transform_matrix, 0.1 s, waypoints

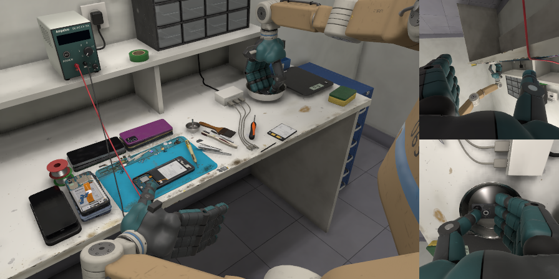R 329 -814 805, -4 4 -100, 71 -70 -6, 30, tips 0 -32 181, 43 24 184, 14 24 184, -14 24 184, -43 24 184. L 508 -171 791, -27 -90 -33, 93 -34 17, 156, tips 0 96 181, 43 -93 183, 14 -93 183, -14 -93 183, -43 -93 183. Camera 331 393 1398, 15 -80 -58, -99 -17 -2
right matrix: 0.701 0.712 -0.043 0.329 0.713 -0.700 0.044 -0.814 0.001 -0.062 -0.998 0.805; gripper: 0.030; thumb: 0.000 -0.032 0.181; index: 0.043 0.024 0.184; middle: 0.014 0.024 0.184; ring: -0.014 0.024 0.184; little: -0.043 0.024 0.184
left matrix: 0.262 0.926 -0.270 0.508 0.265 -0.339 -0.903 -0.171 -0.928 0.165 -0.334 0.791; gripper: 0.156; thumb: 0.000 0.096 0.181; index: 0.043 -0.093 0.183; middle: 0.014 -0.093 0.183; ring: -0.014 -0.093 0.183; little: -0.043 -0.093 0.183

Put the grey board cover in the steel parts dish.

right matrix: 0.701 0.712 -0.039 0.329 0.713 -0.700 0.034 -0.814 -0.003 -0.051 -0.999 0.807; gripper: 0.000; thumb: 0.000 -0.003 0.170; index: 0.043 0.012 0.180; middle: 0.014 0.013 0.180; ring: -0.014 0.012 0.180; little: -0.043 0.012 0.180
left matrix: 0.263 0.926 -0.270 0.507 0.264 -0.339 -0.903 -0.170 -0.928 0.166 -0.333 0.792
